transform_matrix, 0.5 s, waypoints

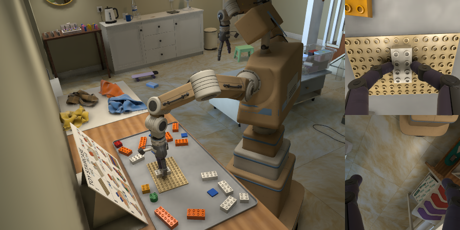R 348 -213 272, 0 0 -100, 0 100 0, 126, tips 0 -74 146, 0 74 147. L 238 629 33, 0 0 -100, 82 -57 0, 26, tips 0 21 145, 0 -21 146. Base. Camera -360 1306 814, 53 -69 -50, -82 -57 -8
right matrix: -1.000 0.000 -0.001 0.348 0.000 1.000 0.000 -0.213 0.001 0.000 -1.000 0.272; gripper: 0.126; thumb: 0.000 -0.074 0.146; index: 0.000 0.074 0.147
left matrix: 0.571 0.821 0.004 0.238 0.821 -0.571 0.001 0.629 0.003 0.003 -1.000 0.033; gripper: 0.026; thumb: 0.000 0.021 0.145; index: 0.000 -0.021 0.146
base: 0.000 0.000 0.000

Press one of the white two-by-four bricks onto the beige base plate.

right matrix: -1.000 0.000 0.000 0.348 0.000 1.000 0.001 -0.213 0.000 0.001 -1.000 0.272
left matrix: 0.596 0.803 0.002 0.239 0.803 -0.596 -0.002 0.646 -0.001 0.002 -1.000 0.056; gripper: 0.040; thumb: 0.000 0.029 0.146; index: 0.000 -0.029 0.146
